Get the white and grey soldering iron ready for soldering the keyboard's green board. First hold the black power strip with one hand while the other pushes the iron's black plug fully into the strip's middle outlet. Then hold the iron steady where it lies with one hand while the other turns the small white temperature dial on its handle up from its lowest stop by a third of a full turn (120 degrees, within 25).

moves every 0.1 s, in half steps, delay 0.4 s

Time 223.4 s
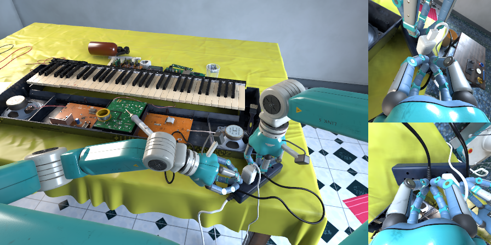C541 R553623349500600501401500516007t500490623i510500623m500510623r490500622e587549289 L536627339587550500545421458008t500511623i511500623m500489624r489500623e420620341

Rm500502502r497500502
R501524497 Lm500493502
R503510496t500498502i501500502
R505496497t500494502i505500502m500507502r492500502
R506492499t500493502i506500502m500508502r491500502 L502504499
R504492504498500501500t500494501i505500501m500507501r493500501
Rt500491499i510500499m500509499r491500499
Rt500490499i511500499m500510499r491500499
Rt500492499i510500499 Lm500491504
hold
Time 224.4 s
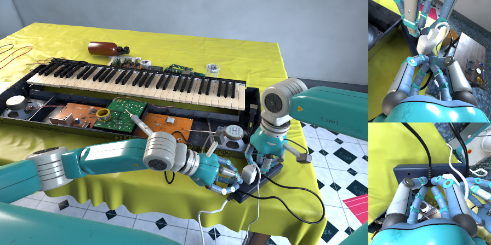C541 R554622349500600499401500516020t500484625i515500625m500516625r483500624e587550289 L536627339586550500546422458007t500511623i511500623m500491623r489500623e420620341

hold
R502500499
R502508499 Lm500491503
R501516497
R499518498
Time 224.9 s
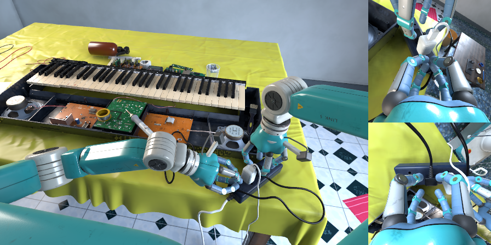C541 R554622350500600499401500516039t500474623i526500623m500526624r474500623e587549289 L536627339587550500546421458007t500511623i511500623m500490623r489500623e420620341

R499516498
R501510497
hold
hold
R500498500t500505500i495500500m500495500r505500500
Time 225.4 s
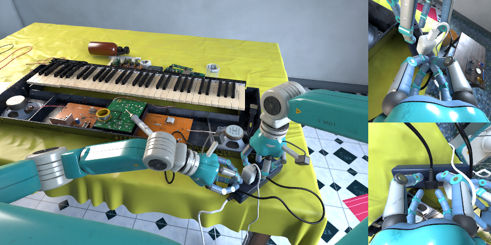C541 R554626349500600499401500516039t500474623i526500623m500526624r474500623e587551290 L536627339587550500546421458007t500511623i511500623m500490623r489500623e420620341

Rt500506500m500494500r506500500
Rt500506500i494500500m500494500
Rt500506500i497500500m500499500r506500500
Rt500501499i498500499m500496498r502500499
Rt500506497i491500496m500489495r509500496
Rt500510495i484500493m500481492r516500493 Lm500490503
